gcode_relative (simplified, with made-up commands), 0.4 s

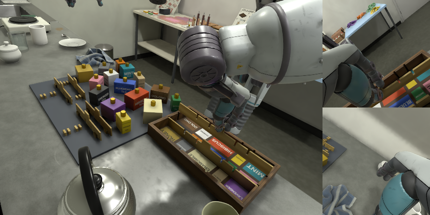R 591 -571 1163, 0 0 -100, 100 0 0, 119, tips 21 -14 152, 30 130 154, 6 130 155. L 593 276 1001, -10 -4 -99, 99 -7 -10, 0, tips 22 -47 153, 34 -67 154, 9 -67 155. Base. Camera 1030 478 1339, -57 -59 -56, -76 64 10

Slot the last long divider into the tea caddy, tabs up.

T2 G91 G1 X0.0 Y0.2 Z-3.1 A0.4 B0.0 C0.0 S0.0
